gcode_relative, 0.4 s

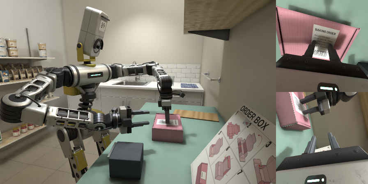R 517 -70 150, 65 76 0, 0 0 100, 40. L 538 119 82, 8 4 -100, 39 -92 0, 43. Base. Camera 866 -643 405, -55 81 -20, 82 57 0

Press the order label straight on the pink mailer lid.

T2 G91 G1 X29.0 Y12.6 Z6.2
